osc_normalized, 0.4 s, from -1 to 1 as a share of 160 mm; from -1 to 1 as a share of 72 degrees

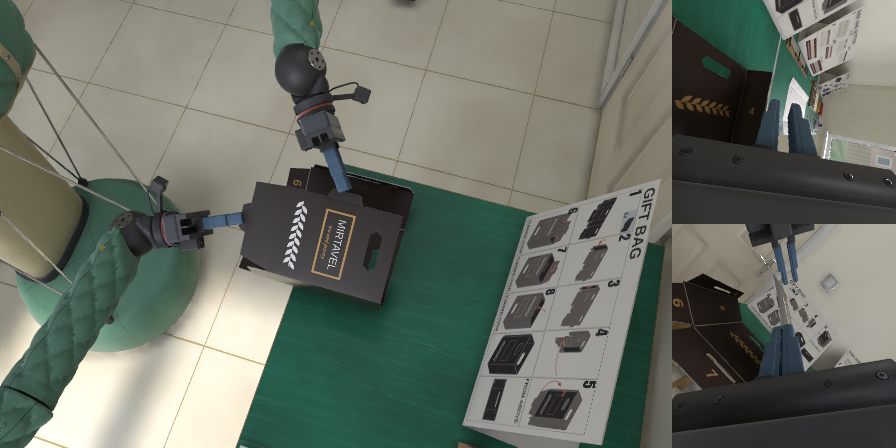R 605 -66 915, 93 31 20, -2 -49 87, 1. L 782 13 988, 55 -73 -41, -1 -49 87, 12. Base. Camera 946 -470 1969, -14 38 -91, 96 27 -4

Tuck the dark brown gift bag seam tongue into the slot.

[0.000, 0.000, 0.000, 0.000, 0.000, 0.000, 1.00, 0.000, 0.045, -0.112, 0.000, 0.000, 0.000, 0.79, 0.000, 0.000, 0.000]
